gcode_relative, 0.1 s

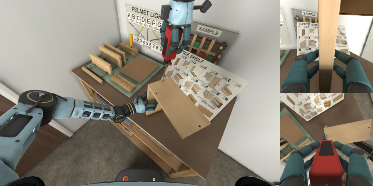R 502 -111 450, 0 0 -100, -97 -25 0, 30, tips 19 -22 130, 19 24 130, -19 26 130, -19 -25 130. L 491 -89 151, 44 -90 -1, -90 -44 3, 10, tips 19 14 130, 19 -12 130, -19 -13 130, -19 13 130. Base. Head 0 52. Camera 130 -1 664, 61 0 -79, 0 -100 0

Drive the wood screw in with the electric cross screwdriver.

T1 G91 G1 X0.0 Y0.0 Z0.0 A0.0 B0.0 C0.0 S15.1
T1 M100 (middle) 0.0 0.0 1.0
T2 G91 G1 X0.0 Y0.0 Z0.0 A0.0 B0.0 C0.0 S0.0
